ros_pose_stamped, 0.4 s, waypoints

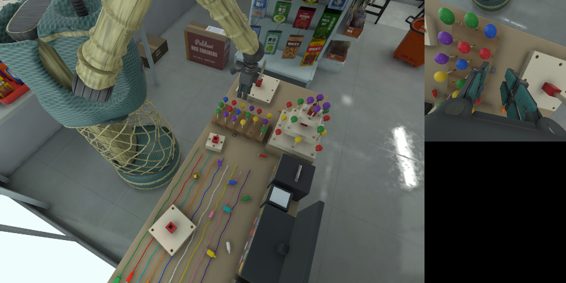R 693 -143 967, -1 1 -100, 53 85 0, 35. Base. Camera 456 -845 1704, 6 51 -86, 100 -9 2
pose: {position: {x: 0.6933, y: -0.1433, z: 0.9674}, orientation: {x: -0.273, y: -0.962, z: -0.002, w: 0.005}}
gripper: {position: 0.0346}
base: {forward: 0.0000, left: 0.0000, turn_left: 0.000}

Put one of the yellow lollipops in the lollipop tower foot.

pose: {position: {x: 0.6899, y: -0.1791, z: 0.9593}, orientation: {x: -0.273, y: -0.962, z: 0.000, w: 0.001}}
base: {forward: -0.0001, left: 0.0000, turn_left: 0.000}
